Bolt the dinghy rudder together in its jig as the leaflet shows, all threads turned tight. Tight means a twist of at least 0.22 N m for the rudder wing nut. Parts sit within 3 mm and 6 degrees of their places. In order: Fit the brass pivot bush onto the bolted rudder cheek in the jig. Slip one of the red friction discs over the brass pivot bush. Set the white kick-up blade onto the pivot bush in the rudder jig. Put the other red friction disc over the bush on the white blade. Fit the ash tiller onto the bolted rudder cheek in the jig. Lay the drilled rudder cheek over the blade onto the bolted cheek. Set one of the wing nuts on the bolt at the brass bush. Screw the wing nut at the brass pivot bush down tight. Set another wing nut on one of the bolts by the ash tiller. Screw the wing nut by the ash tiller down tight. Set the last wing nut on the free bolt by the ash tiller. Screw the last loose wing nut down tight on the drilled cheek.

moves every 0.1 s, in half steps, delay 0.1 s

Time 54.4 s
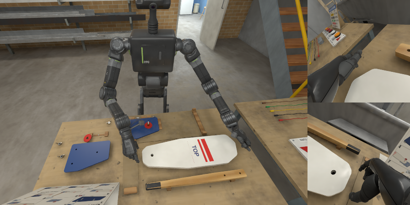C544 R475696343526597503512500401047t515504625i515589626m506544574r490540566l479539559e419656433 L628701359496599486403500524000t564403579i523419606m504413614r487419608l468428594e601655452

R499498503t500502500i500498500 L498500501r500502498l500502498
R501506502t500508500i500492500 L498512501
R504514502t500511500i500489500 L499526503
R505520504t500511500i500489500 L499534503499498498500
R504520502t500510500i500488500 L498534504
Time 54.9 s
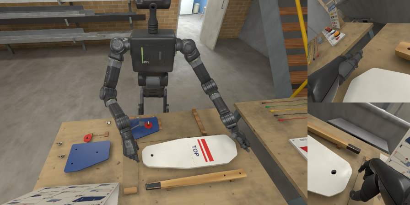C544 R476698343526597503512500401034t515513625i515580626m506544574r490540566l479539559e421657434 L629705359496599487403500524000t565405580i523420605m504416611r487422606l468431591e600656452

R504520502t500509500i500494500 L497534502
R504518502t500507500i500494500 L493532504
R506520501t500501499i500494499m500500499 L483522506
R506518501t500500499i500497500m500500501 L473512510
R509512504t500502500i500497500m499500500 L466502509
